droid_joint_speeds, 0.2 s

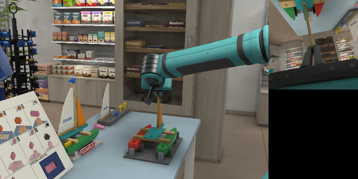R joints 29 -21 126 -58 57 87, 388 -366 983, 0 -82 -57, 100 0 0, 6. Base. Camera 264 816 1258, 18 -96 -21, -98 -19 1

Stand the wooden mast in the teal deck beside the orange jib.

[0.00, 0.00, 0.00, 0.00, 0.00, 0.00, 1.00, 0.000, 0.000, 0.00]
